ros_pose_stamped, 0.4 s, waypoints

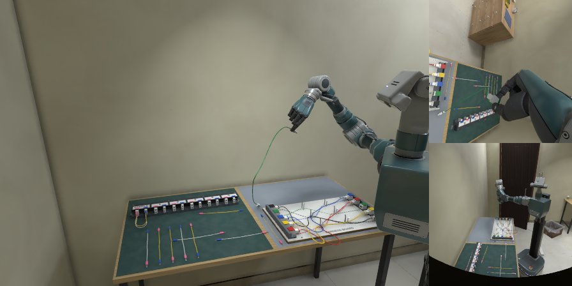R 461 -200 459, 50 4 -86, -19 98 -6, 2, tips 17 35 124, 17 59 125, 7 45 63, -11 43 56, -22 42 51. Base. Camera 97 925 745, 55 -78 -29, -82 -57 -2
pose: {position: {x: 0.4614, y: -0.2004, z: 0.4590}, orientation: {x: -0.101, y: 0.960, z: -0.005, w: 0.262}}
gripper: {position: 0.0021}
thumb: {thumb_x: 0.0168, thumb_y: 0.0347, thumb_z: 0.1245}
index: {index_x: 0.0167, index_y: 0.0589, index_z: 0.1252}
middle: {middle_x: 0.0068, middle_y: 0.0447, middle_z: 0.0628}
ring: {ring_x: -0.0106, ring_y: 0.0430, ring_z: 0.0556}
little: {little_x: -0.0222, little_y: 0.0422, little_z: 0.0508}
base: {forward: 0.0000, left: 0.0000, turn_left: 0.000}

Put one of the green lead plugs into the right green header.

pose: {position: {x: 0.3669, y: -0.2868, z: 0.3490}, orientation: {x: -0.164, y: 0.967, z: 0.020, w: 0.195}}
gripper: {position: 0.0000}
thumb: {thumb_x: 0.0194, thumb_y: 0.0537, thumb_z: 0.1174}
index: {index_x: 0.0190, index_y: 0.0415, index_z: 0.1182}
ring: {ring_x: -0.0108, ring_y: 0.0432, ring_z: 0.0553}
little: {little_x: -0.0218, little_y: 0.0422, little_z: 0.0509}
base: {forward: 0.0002, left: 0.0001, turn_left: 0.000}
